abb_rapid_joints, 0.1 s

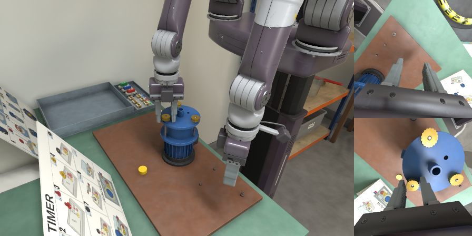R joints -27 41 34 76 0 29 -33, 442 8 200, 0 0 -100, -87 49 0, 34. L joints 13 38 35 93 0 14 -67, 415 269 179, 1 0 -100, 81 58 0, 46. Torso joints 933. Base. Camera 784 547 639, -48 -67 -57, -83 56 3
T_ROB_R: MoveAbsJ [-27.4,40.8,33.8,76.5,-0.3,28.6,-33.2], vmax, fine, tool0;
T_ROB_R: g_MoveTo 34.0;
T_ROB_L: MoveAbsJ [12.6,37.5,35.1,92.8,-0.1,14.1,-67.1], vmax, fine, tool0;
T_ROB_L: g_MoveTo 46.1;
Set_torso [932.9];
Set_base [0.0,0.0,0.0];

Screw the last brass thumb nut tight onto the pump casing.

T_ROB_R: MoveAbsJ [-27.3,40.7,33.9,76.7,-0.2,28.6,-61.3], vmax, fine, tool0;
Set_base [0.1,0.1,0.0];
